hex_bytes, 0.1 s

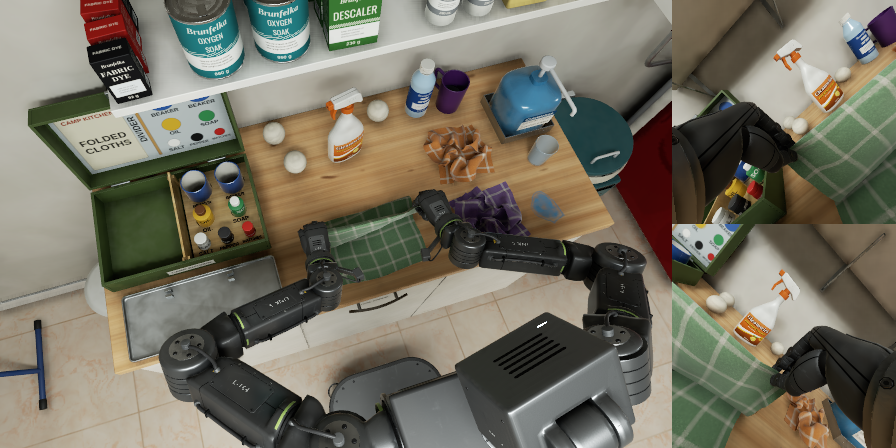R 209 1037 462, -18 88 43, -35 -47 81, 0, tips 13 28 104, 19 40 105, 2 38 105, -11 39 102, -23 40 92. L -33 1037 387, -9 89 45, 17 46 -87, 0, tips 13 -28 104, 18 -39 105, 5 -39 106, -11 -38 102, -23 -40 91. Base. Camera 2077, 1 93 37, 100 -1 0

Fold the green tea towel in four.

7E88C37F18277F480DFFF8008008008008008008008008008008008008008008007F473F7EB7D07F47EAFFF800800800800800800800800800800800800800800800800800800
